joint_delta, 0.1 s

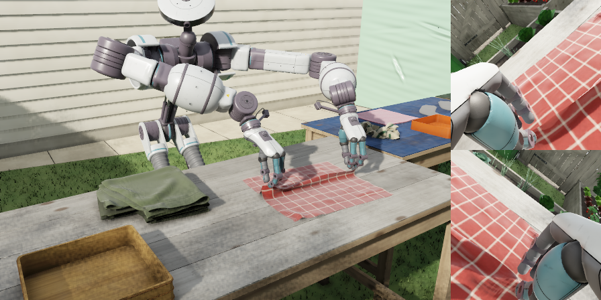R joints 134 32 -118 97 59 -53 77, 847 -65 861, 1 0 -100, 100 8 0, 14, tips 21 42 153, 29 75 156, 5 79 155. L joints 114 52 -89 90 67 -52 31, 877 266 861, 0 0 -100, -97 26 0, 12, tips 22 -44 153, 30 -75 155, 5 -77 155. Torso joints 368. Base. Camera 1803 -798 1383, -81 48 -33, 52 86 -2

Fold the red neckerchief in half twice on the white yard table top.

R495495501494498491513541t500477500i500521499m501517500 L496497500497490500513542t500524500i500481500m501483499 B500500500
